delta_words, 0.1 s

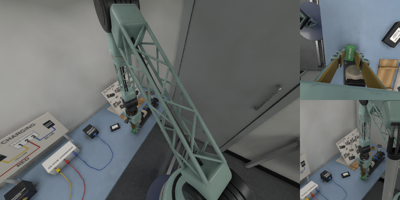R -136 821 482, 0 100 0, -79 0 61, 39. Base. Head -14 44. Camera 857, 0 69 72, 100 0 0

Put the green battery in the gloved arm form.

R right 0 tipaway 0 close 10 B500500500
